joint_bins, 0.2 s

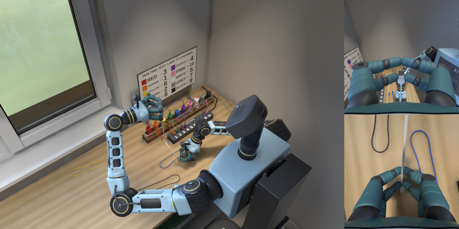R joints 34 32 -55 115 56 -79 73, 399 -5 37, 8 46 -89, 98 -18 -1, 0, tips 19 -4 131, 19 6 131, -19 9 131, -19 -7 131. L joints 61 47 -24 101 144 -72 48, 417 107 502, -16 -99 0, -99 16 0, 0, tips 19 6 108, 19 -7 108, -19 -14 109, -19 13 109. Torso joints 678. Base. Camera -286 624 1294, 56 -44 -70, -64 -77 -2

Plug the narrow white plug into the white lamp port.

135 126 132 131 134 119 131 0 128 128 128 128 128 128 128 128 128 128 128 128 129 127 127 128 126 130 128 0 128 128 128 128 128 128 128 128 128 128 128 128 128 128 128 128
